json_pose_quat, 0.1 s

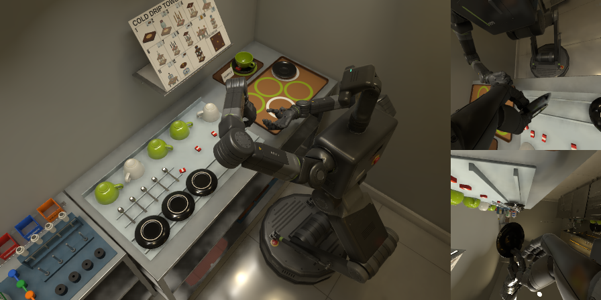R 379 52 200, 39 65 66, -40 76 -51, 31, tips 15 24 124, 21 70 126, 4 70 126, -13 70 121, -27 73 110. L 401 208 249, 37 20 -91, 61 69 40, 0, tips 17 -43 122, 23 -58 124, 6 -57 123, -10 -43 56, -22 -42 51. Base. Camera -204 837 1284, 43 -39 -81, -67 -74 0
{"right": {"position": [0.379, 0.052, 0.200], "rotation": [0.901, -0.322, 0.260, 0.128], "gripper": 0.031, "thumb": [0.015, 0.024, 0.124], "index": [0.021, 0.070, 0.126], "middle": [0.004, 0.070, 0.126], "ring": [-0.013, 0.070, 0.121], "little": [-0.027, 0.073, 0.110]}, "left": {"position": [0.401, 0.208, 0.249], "rotation": [0.141, 0.359, 0.907, 0.166], "gripper": 0.000, "thumb": [0.017, -0.043, 0.122], "index": [0.023, -0.058, 0.124], "middle": [0.006, -0.057, 0.123], "ring": [-0.010, -0.043, 0.056], "little": [-0.022, -0.042, 0.051]}, "base": [0.000, 0.000, 0.000]}

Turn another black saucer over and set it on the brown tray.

{"right": {"position": [0.369, 0.080, 0.205], "rotation": [0.918, -0.287, 0.230, 0.148], "little": [-0.027, 0.072, 0.110]}, "left": {"position": [0.402, 0.195, 0.265], "rotation": [0.120, 0.282, 0.941, 0.147], "thumb": [0.018, -0.059, 0.114], "index": [0.021, -0.047, 0.120], "middle": [0.005, -0.046, 0.118], "ring": [-0.011, -0.043, 0.056], "little": [-0.021, -0.041, 0.052]}}
